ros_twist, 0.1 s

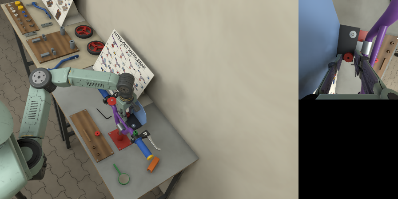R 722 62 165, 11 0 -99, -98 -17 -11, 34. Base. Camera 257 -554 1263, 44 45 -78, 82 -56 14

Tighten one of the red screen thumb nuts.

twist: {linear: {x: 0.000, y: 0.000, z: 0.000}, angular: {x: -0.26, y: -0.04, z: 2.12}}
gripper: {position: 0.034}
cmd_vel: {linear: {x: 0.000, y: 0.000}, angular: {z: 0.00}}
